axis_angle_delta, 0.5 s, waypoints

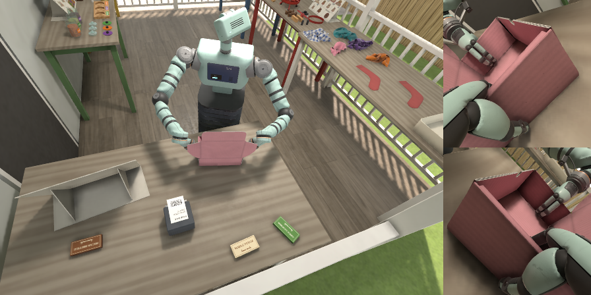R 553 -60 820, 0 1 -100, -19 98 1, 26, tips 13 24 105, 18 63 106, 4 63 106. L 507 173 815, 0 2 -100, -21 98 2, 6, tips 12 -37 104, 17 -55 104, 4 -56 104. Base. Camera 1263 76 1839, -61 -2 -79, -12 99 7

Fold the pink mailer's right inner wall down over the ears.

right position: 0.0 -0.1 -1.6; rotation: -0.94 0.19 -0.29 0.3; gripper: 1.1; thumb: 0.1 1.1 -0.3; index: -0.1 -0.9 -0.1; middle: 0.0 -0.4 -0.1
left position: -0.1 -0.3 0.0; rotation: -0.99 -0.13 0.07 1.2; gripper: 0.0; thumb: 0.1 -1.0 -0.4; index: 0.1 0.4 -0.1; middle: 0.0 0.0 0.0
base: 0.0 0.0 0.0
